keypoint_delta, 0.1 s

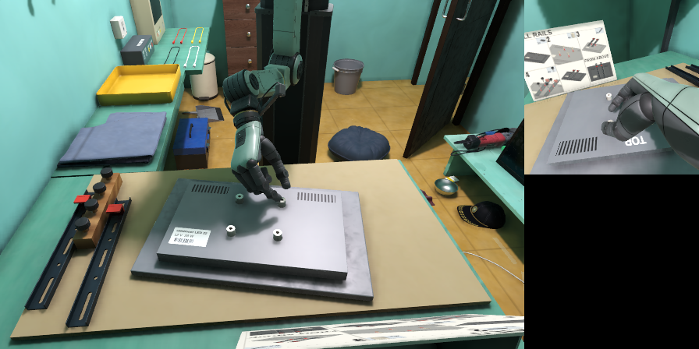R 35 493 564, 59 75 -32, -48 0 -88, 14, tips 19 33 148, 21 80 150, 8 53 89, -14 48 79. Base. Camera 595, -1 62 78, 100 1 0

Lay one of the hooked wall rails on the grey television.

R500492500498500496502500504t500500500i500500500m500500500r500500500 B500500500
